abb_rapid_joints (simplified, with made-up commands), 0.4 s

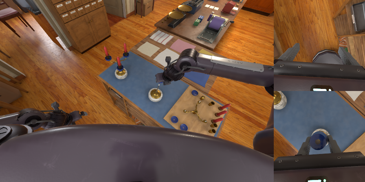R joints 84 44 -99 110 -61 -29 -44, 514 -123 1002, 42 10 -90, 23 -97 0, 46. L joints 49 107 -105 137 -25 -40 -48, 233 394 922, 25 18 -95, 57 -82 0, 110. Torso joints 848. Base. Camera 120 7 1541, 48 4 -88, 8 -100 0
T_ROB_R: MoveAbsJ [83.8,44.0,-99.3,110.1,-61.2,-28.7,-43.5], v10, fine, tool0;
T_ROB_R: g_MoveTo 45.9;
T_ROB_L: MoveAbsJ [49.1,107.3,-104.8,136.9,-24.9,-40.1,-48.0], v10, fine, tool0;
T_ROB_L: g_MoveTo 110.0;
Set_torso [848.2];
Set_base [0.0,0.0,0.0];

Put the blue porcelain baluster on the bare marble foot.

T_ROB_R: MoveAbsJ [82.7,44.0,-99.9,109.7,-59.5,-29.6,-44.5], v30, fine, tool0;
T_ROB_R: g_MoveTo 40.0;
T_ROB_L: MoveAbsJ [49.1,107.3,-104.8,136.9,-24.8,-40.1,-48.0], v10, fine, tool0;
Set_base [0.0,-0.1,0.0];
